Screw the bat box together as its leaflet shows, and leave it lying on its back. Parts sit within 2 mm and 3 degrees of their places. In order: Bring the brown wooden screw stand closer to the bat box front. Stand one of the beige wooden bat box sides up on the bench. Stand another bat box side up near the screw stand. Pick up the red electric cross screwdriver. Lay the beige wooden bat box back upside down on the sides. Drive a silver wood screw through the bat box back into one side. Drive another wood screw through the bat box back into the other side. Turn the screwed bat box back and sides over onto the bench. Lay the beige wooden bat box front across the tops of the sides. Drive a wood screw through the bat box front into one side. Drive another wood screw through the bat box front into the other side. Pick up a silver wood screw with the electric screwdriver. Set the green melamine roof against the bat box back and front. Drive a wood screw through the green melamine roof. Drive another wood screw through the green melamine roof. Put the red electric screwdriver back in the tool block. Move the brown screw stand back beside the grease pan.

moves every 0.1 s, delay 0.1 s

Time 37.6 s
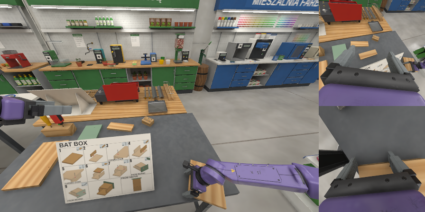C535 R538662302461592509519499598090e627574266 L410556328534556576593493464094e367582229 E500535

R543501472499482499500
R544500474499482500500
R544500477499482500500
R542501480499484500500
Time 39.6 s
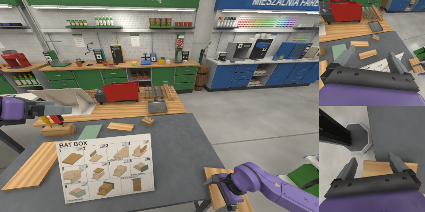C535 R559654289461592495487500599090e635584230 L410556328534556576593493464094e366582229 E500535

R499500514 L489500499498492499500
R500500529500499500500 L478500498497484498500
R500500541 L470501498496478497500
R500500540 L469502498495478497483
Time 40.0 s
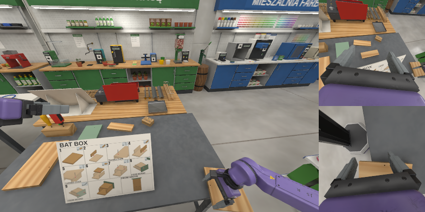C535 R559654297461592494486500599090e634580241 L404556327523557579597490478094e367582228 E500535

R499499527 L469501497495478497500
R499499513 L469500495495477497500
L470500495496477497500
L470500495496477497500
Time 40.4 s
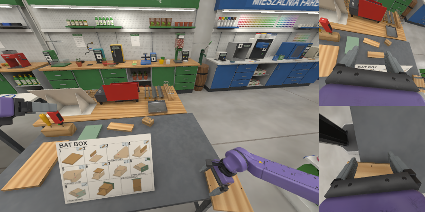C535 R558654304461592494486500599090e634576248 L393556326504561579599485507077e367582228 E500535

L470500496495477497500
L469501496495477497500
L469501495495477497500
L469501494495477497500
